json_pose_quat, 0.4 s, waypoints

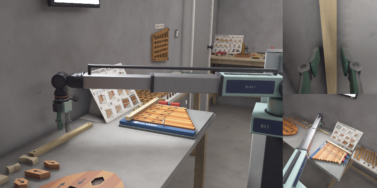R 494 -921 923, 0 0 -100, 4 100 0, 36. Base. Camera 1554 -31 1440, -88 -41 -26, -42 91 0
{"arm": {"position": [0.494, -0.921, 0.923], "rotation": [0.002, -0.021, -1.000, 0.001], "gripper": 0.036}, "base": [0.000, 0.000, 0.000]}

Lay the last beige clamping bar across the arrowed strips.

{"arm": {"position": [0.494, -0.921, 0.881]}}
